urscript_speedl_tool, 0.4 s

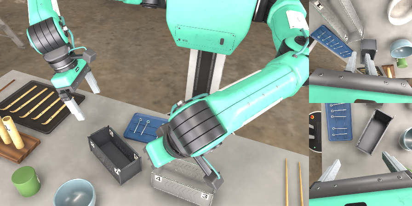R -184 467 557, 33 94 -5, -17 1 -98, 110. L 20 472 371, -24 88 41, -85 1 -52, 22. Camera 646, 1 64 77, 100 -1 0

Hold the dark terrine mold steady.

speedl(in_tool([0.017, 0.021, 0.074, -0.25, 0.16, 0.64]), a=5) # right
rq_move(0) # right
speedl(in_tool([-0.030, 0.076, 0.059, -0.25, -0.25, -0.38]), a=5) # left
rq_move(204) # left
